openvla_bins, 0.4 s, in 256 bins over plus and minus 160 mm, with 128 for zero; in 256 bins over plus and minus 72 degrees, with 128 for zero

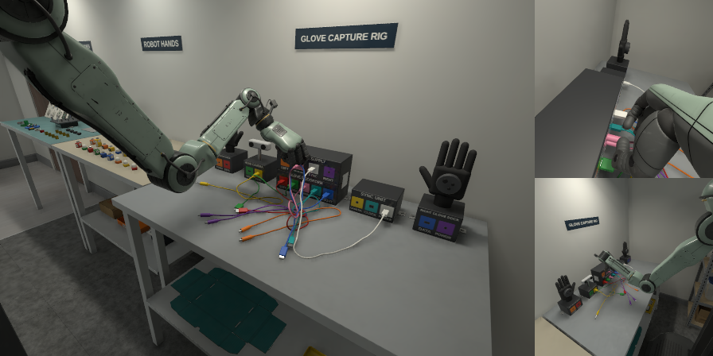R 97 -52 954, 26 74 62, 72 28 -64, 6, tips 22 38 128, 24 75 131, 8 52 90, -13 49 80. Base. Camera 467, 1 -92 -40

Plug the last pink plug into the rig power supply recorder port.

128 128 128 128 128 128 15 128 128 128 128 128 128 128 128 128 128 128 128 128 128 128
